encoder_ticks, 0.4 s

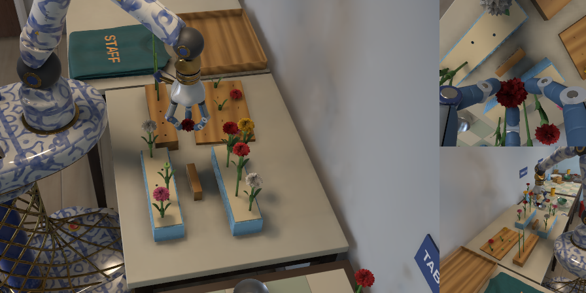R joints 39 15 -8 110 3 55 -47, 341 -293 238, 0 0 -100, 100 -3 0, 35, tips 0 -25 146, 21 13 146, -22 13 146. Torso joints 566. Base. Camera -184 -1195 1225, 40 57 -72, 84 -54 4
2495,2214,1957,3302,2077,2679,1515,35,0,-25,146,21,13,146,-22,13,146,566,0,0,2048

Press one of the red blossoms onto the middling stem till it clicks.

2596,2201,1901,3262,2085,2737,1391,20,0,-22,145,16,10,144,-17,10,144,566,0,0,2048
